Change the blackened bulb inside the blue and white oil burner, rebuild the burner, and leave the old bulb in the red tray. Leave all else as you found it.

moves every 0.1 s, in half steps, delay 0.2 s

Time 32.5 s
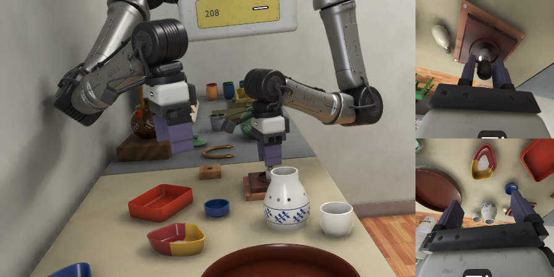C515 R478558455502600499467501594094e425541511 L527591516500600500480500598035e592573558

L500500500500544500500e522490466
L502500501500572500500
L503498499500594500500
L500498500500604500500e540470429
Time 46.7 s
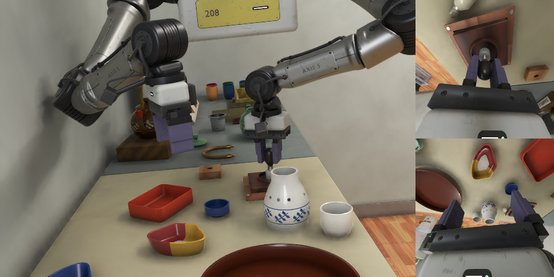C515 R478558455502600499467501594094e425541511 L527590516500600501409500542026e598517487

L500500500500394500500
L500500500500394500500
L500500500500396500500
L500500500498396499500
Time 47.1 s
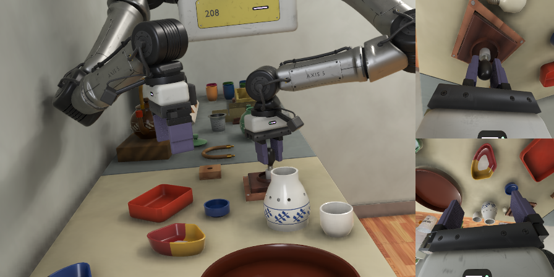C515 R478558455502600499467501594094e425541511 L527590516500600501409501458026e604527494

L499500502498394499500
L499500502500394500500
L500500500500396500500
L500500500500396500500
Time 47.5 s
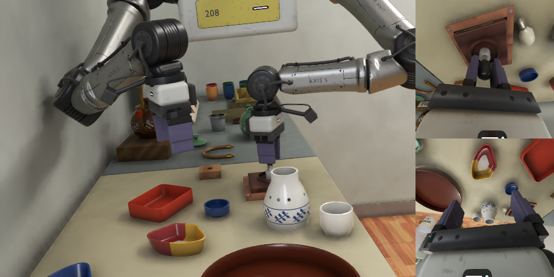C515 R478558455502600499467501594094e425541511 L527590516500600500456500410026e607537503

L500500500500396500500
L500500500500396500500
L500500500498394499500
L499500502498394499500
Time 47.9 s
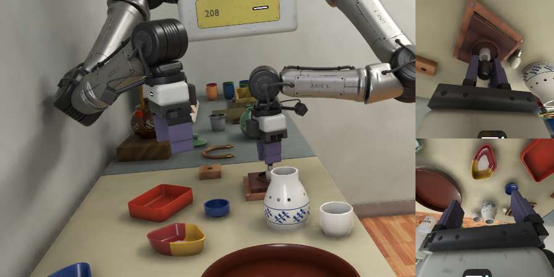C515 R478558455502600499467501594094e425541511 L527590516500600501540501408026e609547513

L499500502500396500500
L500500500500396500500e490536551
L500500500498396499500
L498500499498394499500
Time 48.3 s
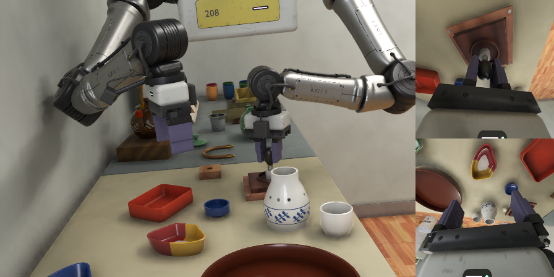C515 R478558455502600499467501594094e425541511 L527590516500600501593500462026e607556524

L499500502500394500500
L500500500500408500500
L500500500500428500500e482520540
L500500500500454500500
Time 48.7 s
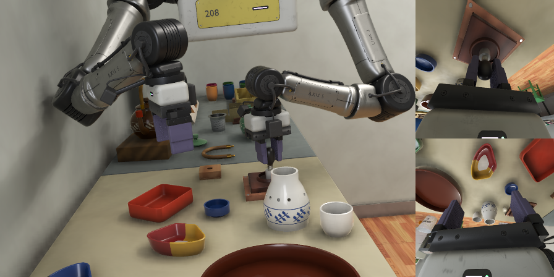C515 R478558455502600499467501594094e425541511 L527590516500600501596500529026e603564537

L501500498498480499500
hold
L500498500500500500500
hold
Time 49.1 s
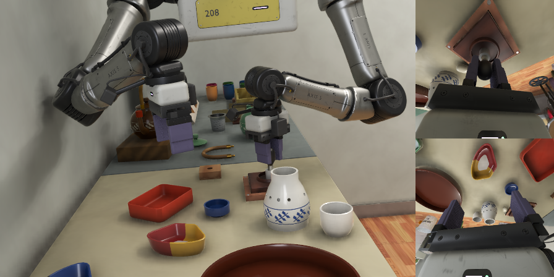C515 R478558455502600499467501594094e425541511 L527590516500600500579500561026e601567543

L500498500500500500506
L500494500e505496487
L500490500e506492479
L501492498e506490479
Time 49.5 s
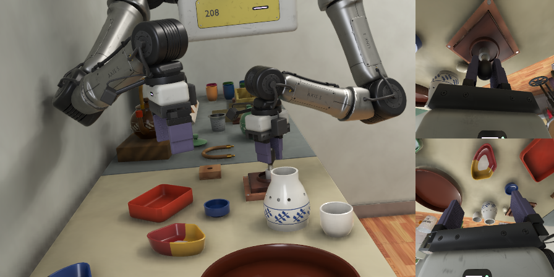C515 R478558455502600499467501594094e425541511 L527590516500600500579500562026e601567543

L500496500e505492487
hold
hold
L500500500
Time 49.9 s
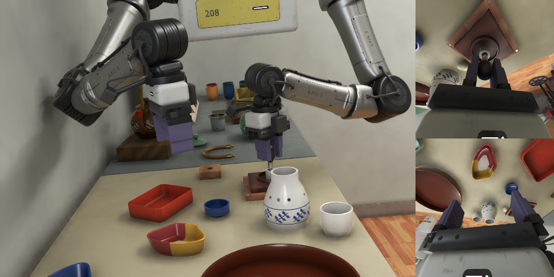C515 R478558455502600499467501594094e425541511 L527588516500600500579500562025e602565539

hold
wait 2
L500500500500522500500e514482464
L498498499500548500500e528458427
L502496496500574500500e530446414
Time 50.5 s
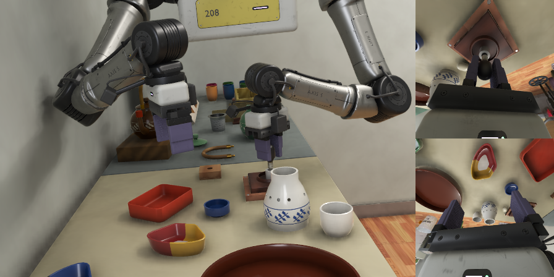C515 R478558455502600499467501594094e425541511 L527588517500600500580500560025e602565539

L501496498502594501500
L502498501502604501500
L499498502500606500500e510454440
L500498500500606500500
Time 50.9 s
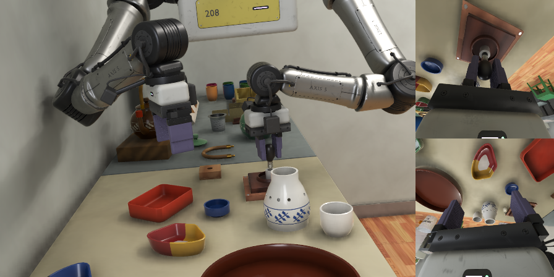C515 R478558455502600499467501594094e425541511 L527588516500600500599500516025e607556524

L501496498500606500500
L500496500500606500500
L500496500500606500500
L500496500501606498500
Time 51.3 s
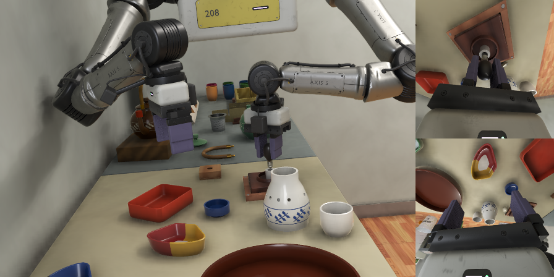C515 R478558455502600499467501594094e425541511 L527587516500600500581500442025e608547512

L500498500500606500500e492450453
L500498500502606501500e492458462
L500496500502606501500
L500496500500606500500
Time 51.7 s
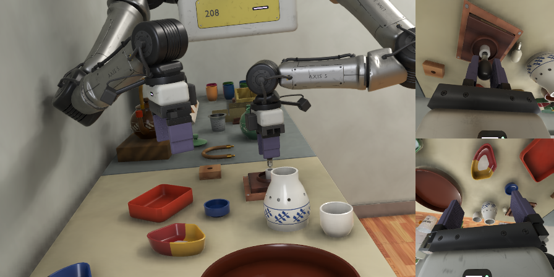C515 R478558455502600499467501594094e425541511 L527587516500600500507500400025e607537503

L500496500500606500500
L498498499500606500500
L500498500500606500500
L500496500500606500500
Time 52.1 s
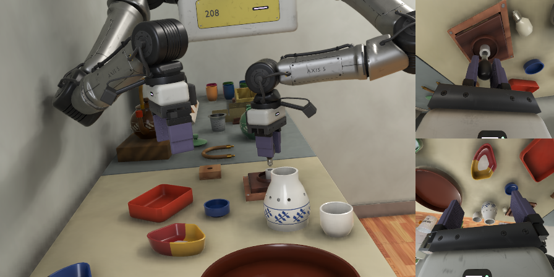C515 R478558455502600499467501594094e425541511 L527586516500600500435500424025e605528495

L500496500500606500500
L500498500500606500500
L500498500500602500500
L500498500500584500500
